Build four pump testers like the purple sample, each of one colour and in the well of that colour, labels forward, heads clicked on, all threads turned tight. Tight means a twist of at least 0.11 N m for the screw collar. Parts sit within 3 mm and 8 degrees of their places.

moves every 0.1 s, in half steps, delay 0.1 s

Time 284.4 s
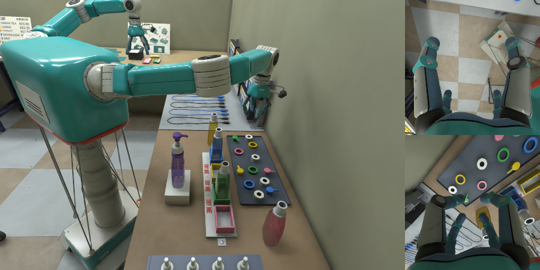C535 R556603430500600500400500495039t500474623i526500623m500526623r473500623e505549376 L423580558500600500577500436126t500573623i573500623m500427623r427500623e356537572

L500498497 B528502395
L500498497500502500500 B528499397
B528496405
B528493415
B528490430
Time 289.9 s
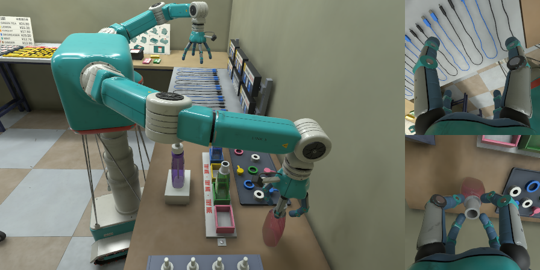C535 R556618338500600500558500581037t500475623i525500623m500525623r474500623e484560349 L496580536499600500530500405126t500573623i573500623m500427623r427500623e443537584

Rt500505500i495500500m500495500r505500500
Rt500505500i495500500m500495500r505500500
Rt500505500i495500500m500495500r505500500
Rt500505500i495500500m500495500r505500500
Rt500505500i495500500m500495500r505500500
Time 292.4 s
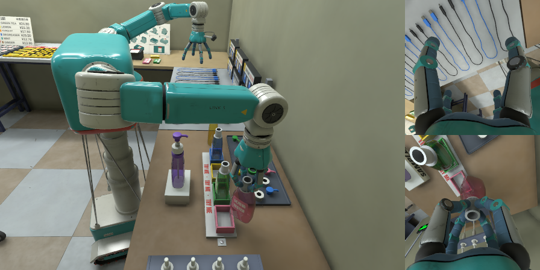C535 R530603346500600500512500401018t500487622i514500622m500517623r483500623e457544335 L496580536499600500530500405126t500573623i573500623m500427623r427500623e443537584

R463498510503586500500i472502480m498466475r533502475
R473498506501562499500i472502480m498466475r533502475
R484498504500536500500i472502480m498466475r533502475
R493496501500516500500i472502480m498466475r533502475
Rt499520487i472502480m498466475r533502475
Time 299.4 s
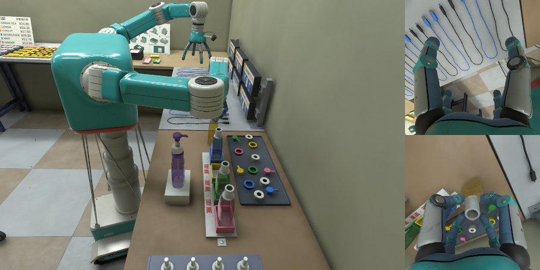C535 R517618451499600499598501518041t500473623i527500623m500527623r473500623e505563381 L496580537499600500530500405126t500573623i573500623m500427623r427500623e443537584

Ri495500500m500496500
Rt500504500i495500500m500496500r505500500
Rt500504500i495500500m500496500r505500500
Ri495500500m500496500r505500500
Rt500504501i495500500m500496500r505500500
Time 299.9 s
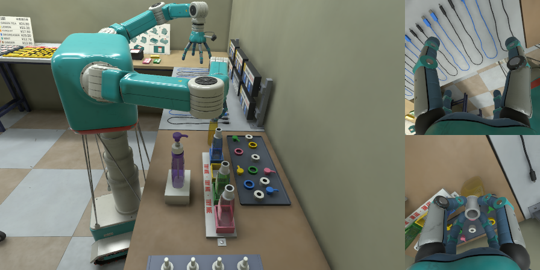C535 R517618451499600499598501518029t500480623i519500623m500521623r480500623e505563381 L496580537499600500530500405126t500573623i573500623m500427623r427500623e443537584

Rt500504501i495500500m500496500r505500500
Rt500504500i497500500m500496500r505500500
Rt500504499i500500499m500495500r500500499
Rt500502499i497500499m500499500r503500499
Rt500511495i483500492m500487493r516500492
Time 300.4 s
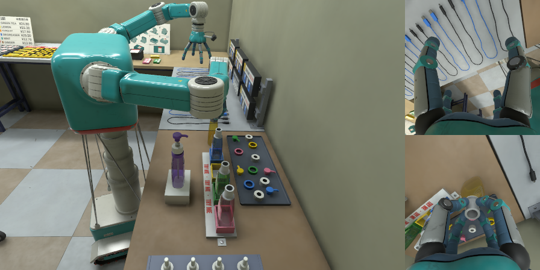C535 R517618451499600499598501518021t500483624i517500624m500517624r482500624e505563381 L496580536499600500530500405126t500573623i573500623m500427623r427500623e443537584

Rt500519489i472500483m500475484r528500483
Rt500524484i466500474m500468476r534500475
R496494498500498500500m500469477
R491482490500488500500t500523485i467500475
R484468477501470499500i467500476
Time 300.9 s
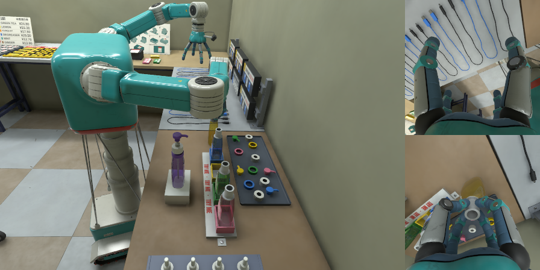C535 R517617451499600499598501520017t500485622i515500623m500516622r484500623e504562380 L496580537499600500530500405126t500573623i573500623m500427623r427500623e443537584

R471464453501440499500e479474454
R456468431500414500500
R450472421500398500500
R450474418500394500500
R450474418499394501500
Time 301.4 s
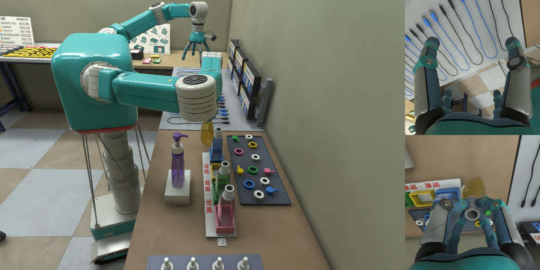C535 R507609435500600500561500579017t500485622i515500623m500516622r484500623e495556362 L496580536499600500530500405126t500573623i573500623m500427623r427500623e443537584

R450474418499392501500
R448474420500392500500
R448474420500396500500
R455476427499406499500
R469480439499416499500
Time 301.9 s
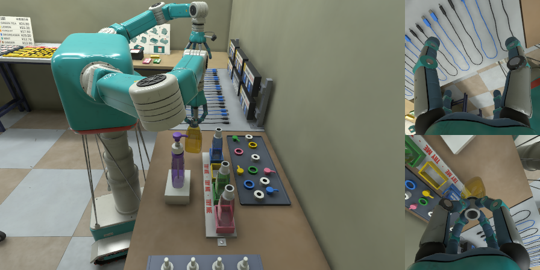C535 R493603413500600500467500595017t500485622i515500623m500516622r484500623e473548342 L496580536499600500530500405126t500573623i573500623m500427623r427500623e443537584

R508488455500420500500
R548496467499418501500
R574500468499412501500
R584500464500402500500
R585500463500398500500e517508506
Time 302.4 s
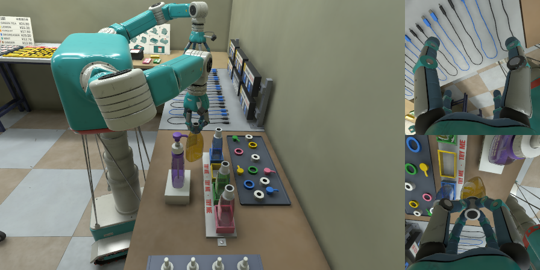C535 R502602402499600500409499542017t500485622i515500623m500516622r484500623e468547339 L496580537499600500530500405126t500573623i573500623m500427623r427500623e443537584

R582502466499400499500
R565502473499420499500
R543500482499448499500
R520498490500472497500
hold
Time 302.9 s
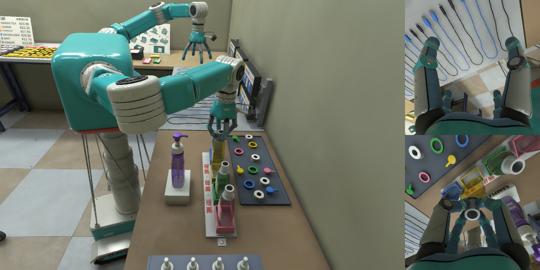C535 R520603395499600500404499473017t500485622i515500623m500516622r484500623e472550341 L496580536499600500530500405126t500573623i573500623m500427623r427500623e443537584

hold
hold
R499512501
R500530500
R500538500
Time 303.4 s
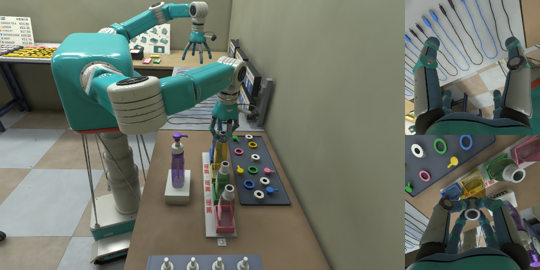C535 R520605395500600500404499471017t500485622i515500623m500516622r484500623e472550341 L496580537499600500530500405126t500573623i573500623m500427623r427500623e443537584

R499538499
R497534500
R497530500
R499516499
hold
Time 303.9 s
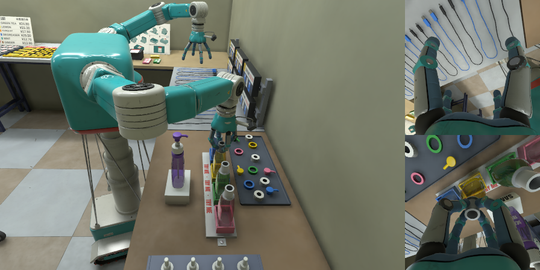C535 R520615395499600500404499471017t500485622i515500623m500516622r484500623e473553341 L496580536499600500530500405126t500573623i573500623m500427623r427500623e443537584

R497498500
hold
hold
hold
hold
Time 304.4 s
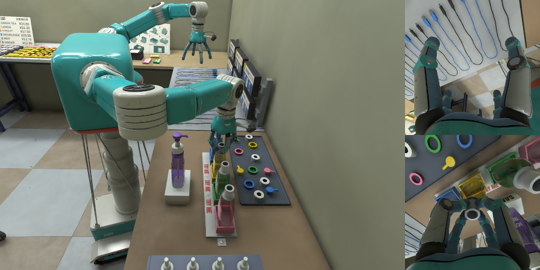C535 R520615395499600500404499471017t500485622i515500623m500516622r484500623e473553341 L496580536499600500530500405126t500573623i573500623m500427623r427500623e443537584

hold
hold
Rt500512494i482500490m500483491r519500490
Rt500499500i499500500m500499500r501500500
Rt500499500i501500500m500501500r499500500
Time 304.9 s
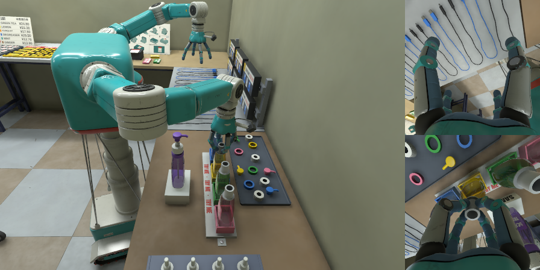C535 R520615395499600500404499472018t500485623i515500623m500516622r484500623e473553341 L496580536499600500530500405126t500573623i573500623m500427623r427500623e443537584

Rt500498500i502500500m500502500r498500500
Rt500497499i503500499m500503499r497500499
Rt500492500i509500500m500508500r492500500
Rt500487500i515500499m500514500r486500499
Ri512500500m500511501r488500500
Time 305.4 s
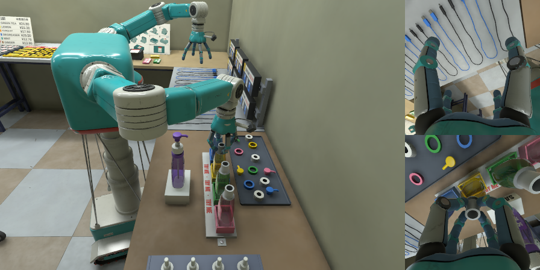C535 R520615395499600500404499472031t500477623i522500623m500522622r478500623e473553341 L496580536499600500530500405126t500573623i573500623m500427623r427500623e443537584

hold
hold
hold
R500496500m500501500
hold
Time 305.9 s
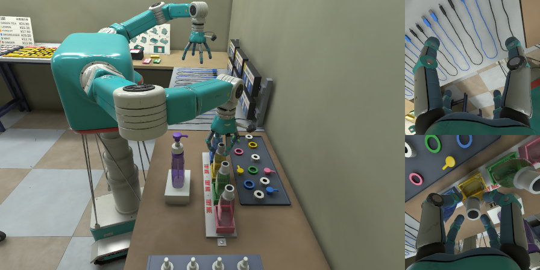C535 R520615395499600500404499472049t500469623i531500623m500531623r468500623e473553341 L496580536499600500530500405126t500573623i573500623m500427623r427500623e443537584

hold
R497482500500502500500
R497460500500506500500
R503452506500520500500
R512458516500536500500
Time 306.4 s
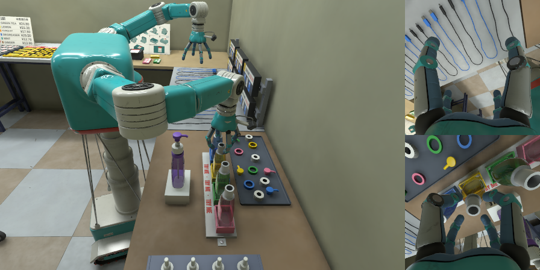C535 R520610395499600500403499476049t500469623i532500623m500531623r468500623e473552341 L496580536499600500530500405126t500573623i573500623m500427623r427500623e443537584

R530474535501554501500
R550486560500574500500e564520547
R562496576500588500500e578520567
R566504581500594500500
R562518576500594500500
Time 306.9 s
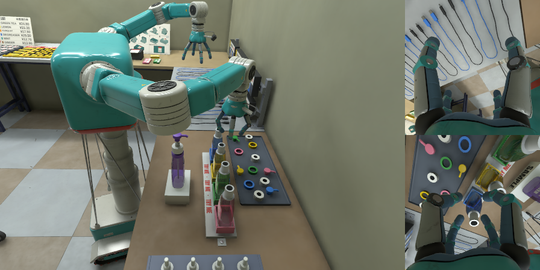C535 R533606409499600500408499539049t500469623i532500623m500531623r468500623e490557355 L496580537499600500530501405126t500573623i573500623m500427623r427500623e443537584

R554534568499590499500
R550550563499590499500
R551560562501594499500
R552566563501598499500
R552568563499598499500
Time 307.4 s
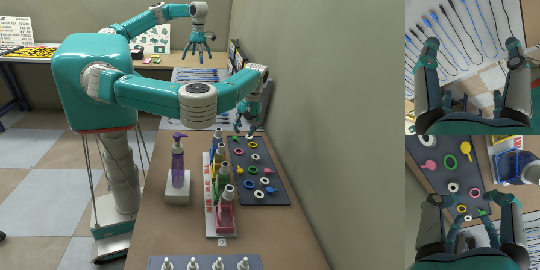C535 R549618428499600500471499596049t500469623i532500623m500531623r468500623e503567375 L496580537499600500530500405126t500573623i573500623m500427623r427500623e443537584

R551566565500598497500e527534586
R550564563500596497500
R542552551501582499500
R531538537500558500500
R518520519499534499500
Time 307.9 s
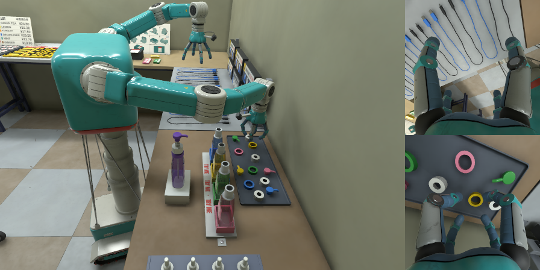C535 R562636444499600500552500585049t500469623i532500623m500531623r468500623e508576398 L496580537499600500530500405126t500573623i573500623m500427623r427500623e443537584

R504504507500514497500
R500498500
hold
hold
R497514500
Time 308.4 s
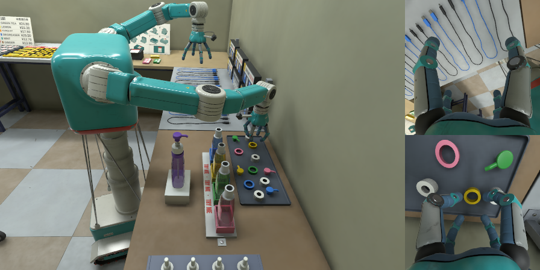C535 R564638446500600500561500579049t500469623i532500623m500531623r468500623e508576400 L496580536499600500530500405126t500573623i573500623m500427623r427500623e443537584

R497530497
R497534497
R499530499
R497528500
R499524499
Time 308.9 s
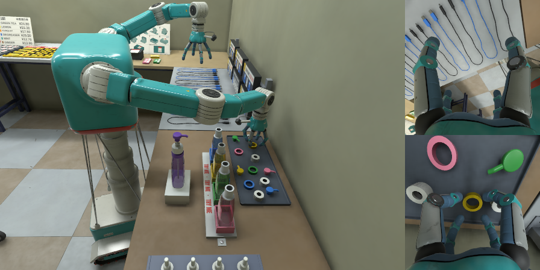C535 R564646445500600500561500580049t500469623i532500623m500531623r468500623e507581401 L496580537499600500530500405126t500573623i573500623m500427623r427500623e443537584

R499512499
hold
hold
hold
hold
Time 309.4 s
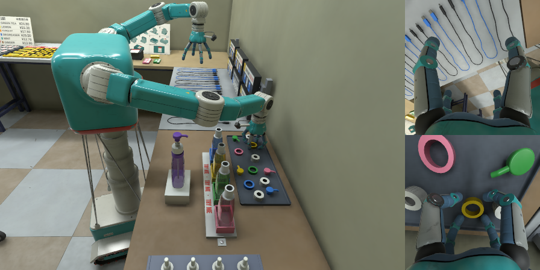C535 R564649445500600500561500580049t500469623i532500623m500531623r468500623e507582402 L496580536499600500530500405126t500573623i573500623m500427623r427500623e443537584

Rt500504500i496500500m500495500r504500500
hold
Rt500504500i495500500m500495500r504500500
Rt500504500i495500500m500495500r504500500
Rt500504500i496500500m500495500r504500500
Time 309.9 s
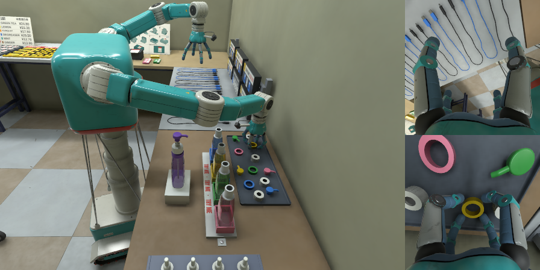C535 R564649445500600500561500580040t500473623i527500623m500527623r472500623e507582402 L496580536499600500530500405126t500573623i573500623m500427623r427500623e443537584

Rt500504500i495500500m500495500r504500500
Rt500504500i495500500m500495500r504500500
Rt500499500i495500500m500500499r504500500
Rt500501500i499500500m500497499r501500500
Rt500510496i487500494m500485494r512500495
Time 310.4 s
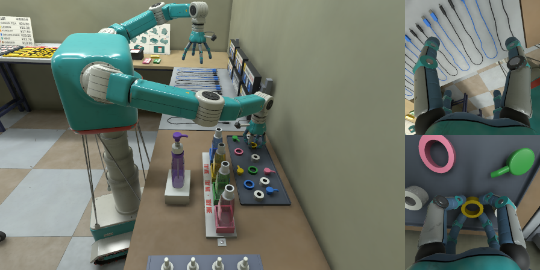C535 R564648445500600500561500580035t500475623i523500624m500524624r476500623e507582402 L496580536499600500530500405126t500573623i573500623m500427623r427500623e443537584

Rt500518492i476500487m500474487r524500488
Rt500523488i469500481m500468481r531500482
R499484501
R500458500r529500483
R492436491t500519490i474500485m500472484r526500485
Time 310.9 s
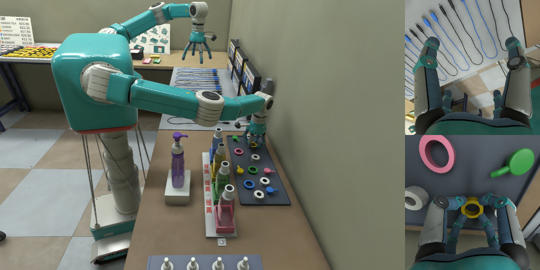C535 R564646445500600500561500580031t500478623i522500622m500522623r478500622e507580401 L496580536499600500530500405126t500573623i573500623m500427623r427500623e443537584

R477430475t500515493i479500490m500477489r521500490e501460445
R462426456501500501500e495458423
R449420438t500516492i477500488m500476487r522500488e483454402
R439416431t500518490i474500485m500473484r525500486
R437416428t500520489i471500483m500470482r528500484
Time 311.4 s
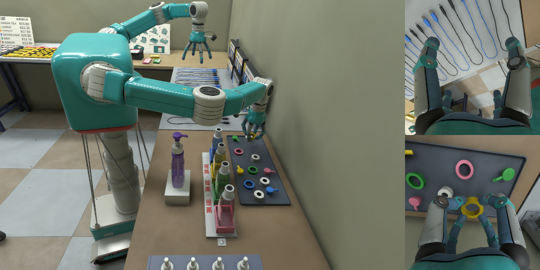C535 R555627434500600500561500580031t500478623i522500623m500522623r478500622e504569379 L496580536499600500530500405126t500573623i573500623m500427623r427500623e443537584

R437414425t500521488i470500482m500469481r529500483
R436416423
R434422425t500521489
R433430420
R429438416
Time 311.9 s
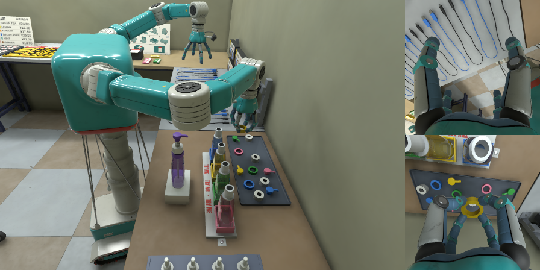C535 R537605414500600500560500580031t500478622i522500622m500522623r478500622e490556355 L496580537499600500530500405126t500573623i573500623m500427623r427500623e443537584

R427442415
R437452425
R454464447
R473480470t500519490i474500485m500472484r526500485
R489492488t500515493i479500489m500477488r521500489
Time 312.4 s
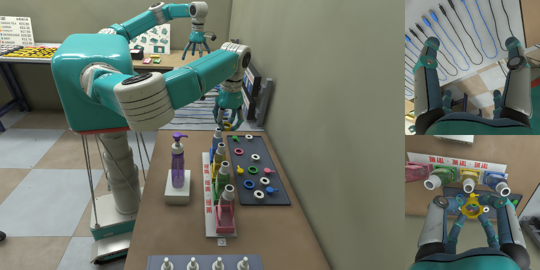C535 R521593396500600500560500580031t500478622i522500622m500522623r478500622e472548342 L496580536499600500530500405126t500573623i573500623m500427623r427500623e443537584

hold
hold
R499524499e499498499
R497554494
R497568494
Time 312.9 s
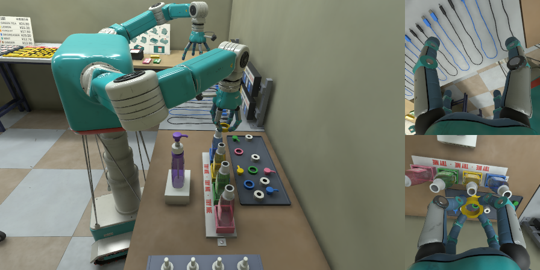C535 R520597395499600500560501580031t500478622i522500623m500522623r478500622e471548341 L496580537499600500530500405126t500573623i573500623m500427623r427500623e443537584

R499568499
R499556501
R499544501
R497538500
R496544498499500501500t500518491i476500488m500476488r524500487
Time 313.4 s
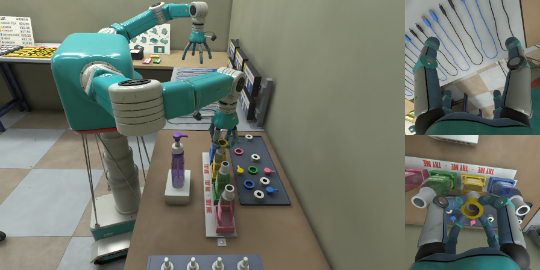C535 R520612394499600500561500580031t500477623i521500622m500521622r477500622e472552341 L496580537500600500530500405126t500573623i573500623m500427623r427500623e443537584

R501522499t500519490i475500487m500474486r526500486
Rt500517492i479500490m500478489r522500489
R497496500t500516493m500478490
Ri479499490
Rt500512495i484500493m500483493r516500493
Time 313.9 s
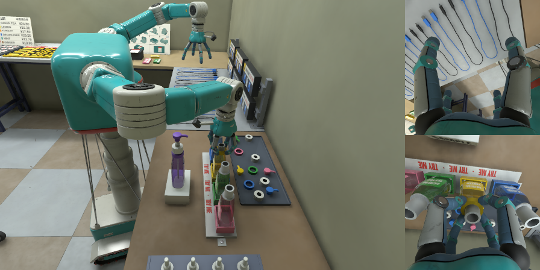C535 R520617394499600500561501580031t500478622i522500622m500522623r477500622e473553341 L496580536499600500530500405126t500573623i573500623m500427623r427500623e443537584

Rt500504499i494500498m500494498r506500498
Rt500499500i501500500m500500499r499500500
Rt500498500i502500500m500502500r498500500
Rt500497500i503500500m500503500r497500500
Rt500496500i504500500m500504500r496500500
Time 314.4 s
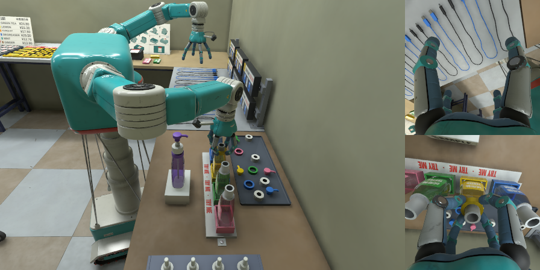C535 R520617394499600500561501580036t500475623i524500623m500524623r475500623e473553341 L496580536499600500530500405126t500573623i573500623m500427623r427500623e443537584

Rt500494500i506500500m500507500r494500500
Ri506500500
hold
hold
R499492499
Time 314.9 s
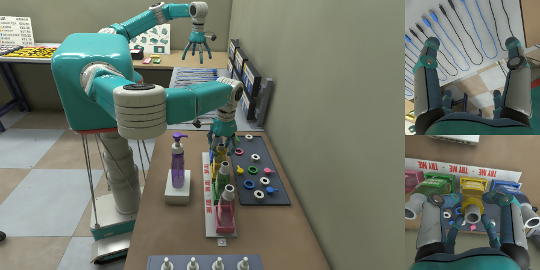C535 R520617394499600500561501580049t500469623i531500623m500531623r469500623e473553341 L496580536499600500530500405126t500573623i573500623m500427623r427500623e443537584

R499468499
R501446501500502500500
R510446505500504500500
R528458510500504500500
R560476518500504500500
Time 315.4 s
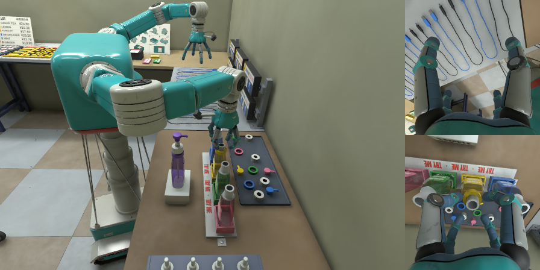C535 R522607395499600500562501578049t500469623i531500623m500531623r469500623e474551342 L496580536499600500530500405126t500573623i573500623m500427623r427500623e443537584

R587494527500506500500
R582516525500506500500e561526550
R566536519500506500500
R560558518499506499500
R562584517499508499500
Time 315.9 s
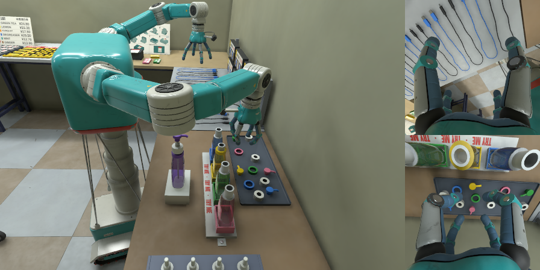C535 R542611401499600500566501575049t500469623i531500623m500531623r469500623e490560355 L496580537499600500530500405126t500573623i573500623m500427623r427500623e443537584

R557598515500508500500
R548600513501508499500
R531582510500506497500
R517554506
R507524502
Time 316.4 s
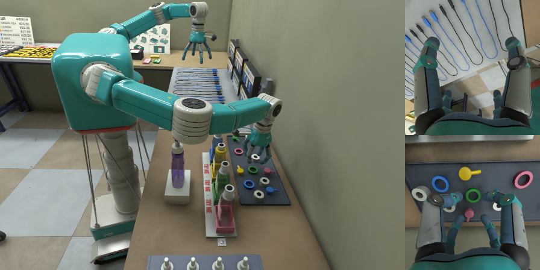C535 R555636405499600500571501571049t500469623i531500623m500531623r469500623e497572364 L496580536499600500530500405126t500573623i573500623m500427623r427500623e443537584

hold
hold
R497496500500502500500
hold
hold
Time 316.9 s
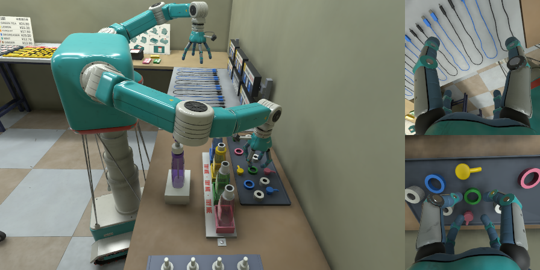C535 R556638405499600500571501570049t500469623i531500623m500531623r469500623e497573365 L496580537499600500530500405126t500573623i573500623m500427623r427500623e443537584

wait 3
R500496500
hold
hold
R497496500
hold
R499506499
R499524499
R497534500
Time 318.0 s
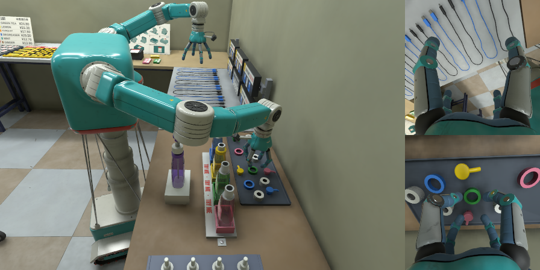C535 R556639405499600500571501570049t500469623i531500623m500531623r469500623e497574365 L496580536499600500530500405126t500573623i573500623m500427623r427500623e443537584

R497532500e501510504
R497530500
R497526500
R499520499
hold
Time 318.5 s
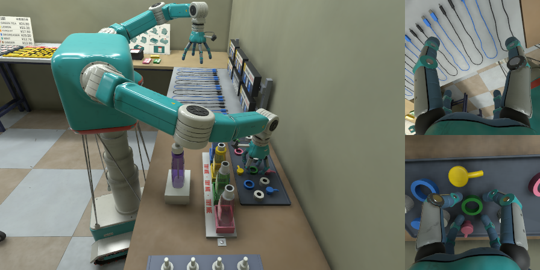C535 R556648405499600500571501570049t500469623i531500623m500531623r469500623e497578366 L496580536499600500530500405126t500573623i573500623m500427623r427500623e443537584

hold
hold
Rt500505500i496500500m500495500r504500500
hold
Rt500505500m500495500r504500500
Rt500505500i496500500m500495500r504500500
